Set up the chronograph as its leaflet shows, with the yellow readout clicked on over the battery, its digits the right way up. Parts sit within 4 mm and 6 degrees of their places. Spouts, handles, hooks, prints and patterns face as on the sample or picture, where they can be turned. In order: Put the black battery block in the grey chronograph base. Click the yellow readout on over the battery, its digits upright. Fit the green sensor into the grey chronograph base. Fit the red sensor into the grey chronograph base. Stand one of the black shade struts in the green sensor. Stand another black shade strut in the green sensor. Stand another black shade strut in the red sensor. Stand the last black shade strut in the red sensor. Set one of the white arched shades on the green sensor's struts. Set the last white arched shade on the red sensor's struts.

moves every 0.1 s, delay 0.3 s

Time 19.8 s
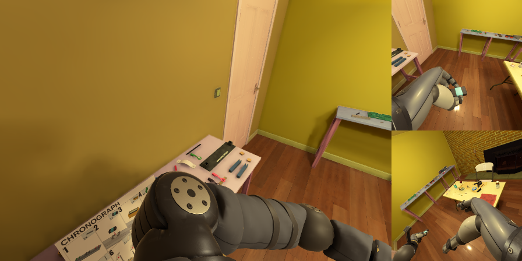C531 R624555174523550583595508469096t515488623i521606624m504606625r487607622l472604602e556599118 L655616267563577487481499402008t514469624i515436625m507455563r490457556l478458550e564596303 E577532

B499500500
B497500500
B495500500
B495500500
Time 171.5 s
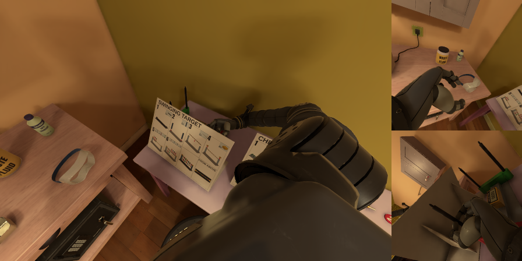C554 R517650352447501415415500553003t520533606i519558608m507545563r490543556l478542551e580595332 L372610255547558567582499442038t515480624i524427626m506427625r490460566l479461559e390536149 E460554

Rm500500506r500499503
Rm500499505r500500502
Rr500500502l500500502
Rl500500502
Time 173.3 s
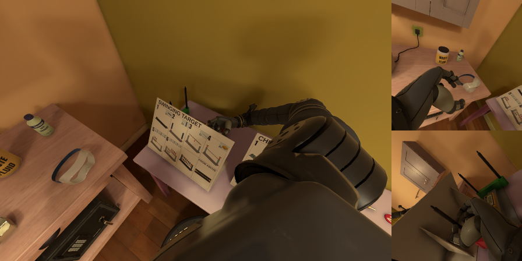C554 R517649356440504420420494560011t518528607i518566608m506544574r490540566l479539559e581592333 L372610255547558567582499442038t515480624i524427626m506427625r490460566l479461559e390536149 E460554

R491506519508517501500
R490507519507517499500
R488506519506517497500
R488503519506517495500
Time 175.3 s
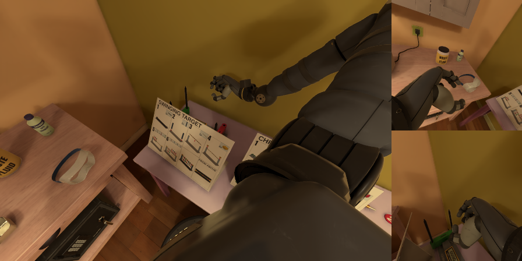C554 R513612383424564510487470594011t518528607i518566608m506544574r490540566l479539559e591527333 L372610255547557567582499442038t515480624i524427626m506427625r490460566l479461559e391536149 E460554

R500500501
hold
hold
B496500501
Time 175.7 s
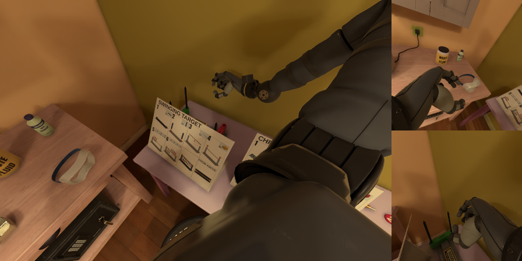C554 R514610383425565510487470595011t518528607i518566608m506544574r490540566l479539559e589521332 L372610255547558567582499442038t515480624i524427626m506427625r490460566l479461559e390536149 E460554

B490500502
B484500504
B478500505
B471500507
B466500508
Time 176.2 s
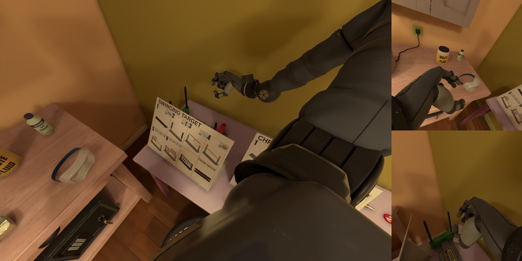C554 R514610383425565510487470595011t518528607i518566608m506544574r490540566l479539559e590521331 L372610254547558566582499442038t515480624i524427626m506427625r490460566l479461559e391536148 E460554

B461500509
B456500510
B451499512
B447499513
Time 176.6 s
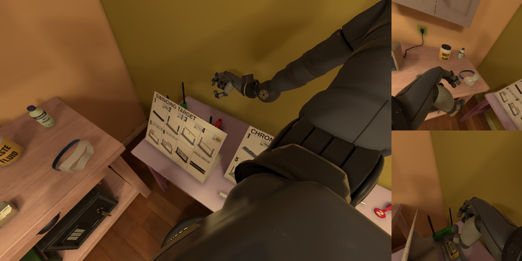C554 R514610383425565510487470595011t518528607i518566608m506544574r490540566l479539559e589521332 L372610255547558567582499442038t515480624i524427626m506427625r490460566l479461559e391536149 E460554

B442499513
B439499513
B436499515
B433499515
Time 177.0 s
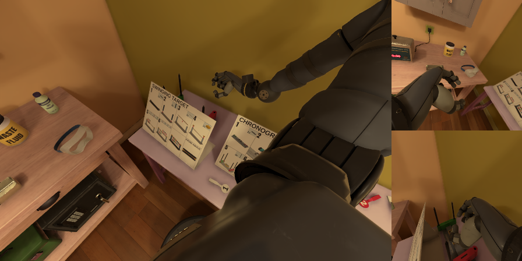C554 R514610383425565510487470595011t518528607i518566608m506544574r490540566l479539559e589521332 L372610255547558567582499442038t515480624i524427626m506427625r490460566l479461559e391536149 E460554

B431499515
B430499516
B429499517
B428499517
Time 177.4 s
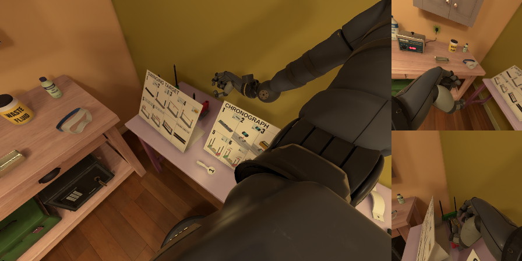C554 R514610383425565510487470595011t518528607i518566608m506544574r490540566l479539559e591521329 L372610255547558567582499442038t515480624i524427626m506427625r490460566l479461559e394536145 E460554

R500500500 B428499517
B428499517
B429499517
B431499516
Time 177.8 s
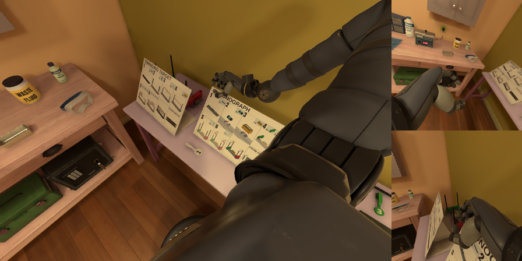C554 R514609383425565510487470595011t518528607i518566608m506544574r490540566l479539559e589521332 L372610255547558567582499442038t515480624i524427626m506427625r490460566l479461559e391536149 E460554

B433499515
B436499515
B439499514
B442499513
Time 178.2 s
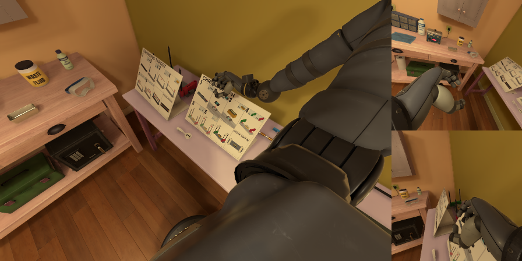C554 R514609383425565510487470594011t518528607i518566608m506544574r490540566l479539559e589521332 L372610255547558567582499443038t515480624i524427626m506427625r490460566l479461559e390536150 E460554

B446499512
B450499511
B455499510
B460500509
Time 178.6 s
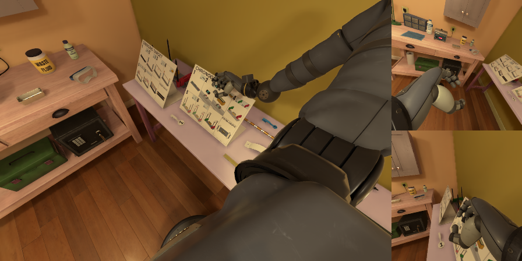C554 R514609383425565510487470594011t518528607i518566608m506544574r490540566l479539559e589521332 L372610255547558567582499443038t515480624i524427626m506427625r490460566l479461559e390536150 E460554

B466500507
B471500507
B477500507
B483500504
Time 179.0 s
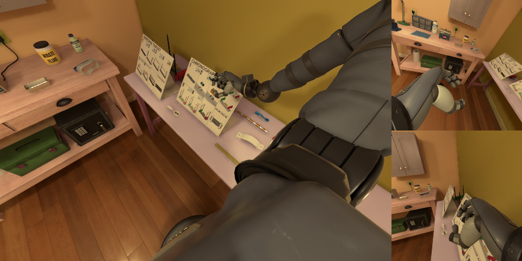C554 R514609383425565510487470594011t518528607i518566608m506544574r490540566l479539559e590521331 L372610255547558567582499443038t515480624i524427626m506427625r490460566l479461559e392536148 E460554

B489500503
hold
B499500495
B500500482
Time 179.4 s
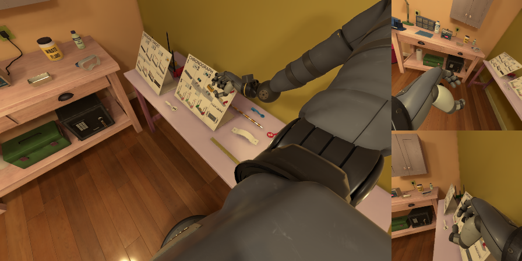C554 R514609383425565510487470594011t518528607i518566608m506544574r490540566l479539559e589521332 L372610255547558567582500443038t515480624i524427626m506427625r490460566l479461559e390536150 E460554

B500500467
R503500499 L502499501 B500500453
B500500443
B500500435
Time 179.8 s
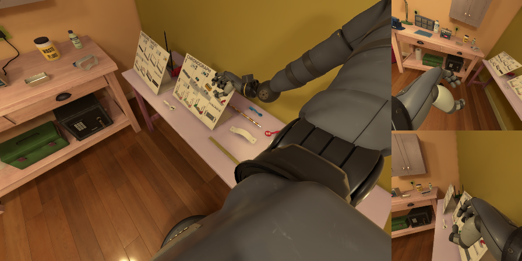C554 R514609383425565510487470595011t518528607i518566608m506544574r490540566l479539559e591521330 L372610255547557567582499443038t515480624i524427626m506427625r490460566l479461559e390536151 E460554

L500500501 B500500430
R500500500 B500500429
R501500500 B500500431
B500500436
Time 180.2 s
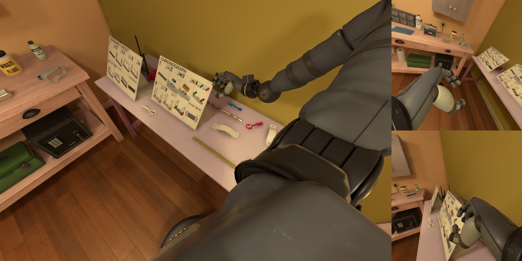C554 R515610383425565510487470595011t518528607i518566608m506544574r490540566l479539559e592521329 L372610255547558567582499442038t515480624i524427626m506427625r490460566l479461559e388536153 E460554

B500500444
B500500456
R498499500 L499500499 B500500469
B500500484
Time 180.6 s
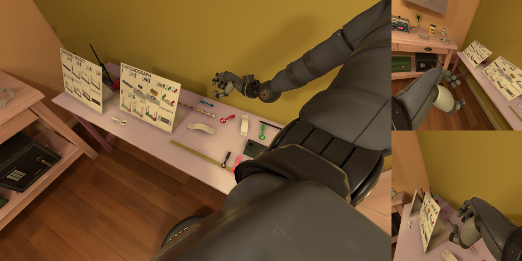C554 R515610383425565510487470595011t518528607i518566608m506544574r490540566l479539559e589521332 L372610255547558567582499442038t515480624i524427626m506427625r490460566l479461559e390536149 E460554

R498500499 L499500498
hold
hold
L500500500
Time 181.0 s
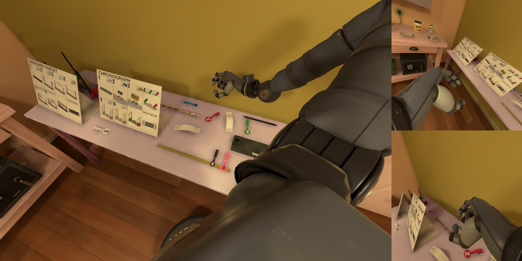C554 R514609383425565510487470595011t518528607i518566608m506544574r490540566l479539559e589521332 L372610255547558567582499442038t515480624i524427626m506427625r490460566l479461559e390536149 E460554

hold
hold
R494506498500497500500
R487513495501493500500
R480522493501488499500
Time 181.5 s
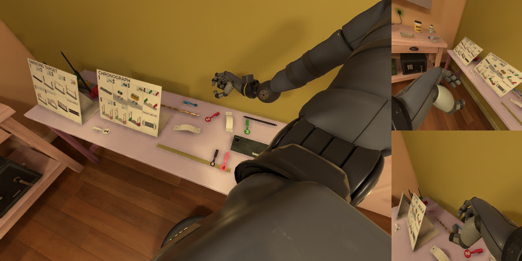C554 R514610383425565510487470595011t518528607i518566608m506544574r490540566l479539559e589521332 L372610255547558567582499442038t515480624i524427626m506427625r490460566l479461559e390536149 E460554

R477529492501485497500
R478535493502484496500
R481539493503484494500
R491543497504488490500
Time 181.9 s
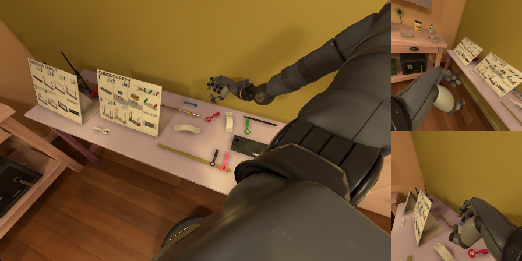C554 R509615381424566503477469592011t518528607i518566608m506544574r490540566l479539559e591530334 L372610255547558567582499443038t515480624i524427626m506427625r490460566l479461559e391536149 E460554

R503546503505493487500
R516543509505500486500
R524537513504507487500
R527530512502510489500
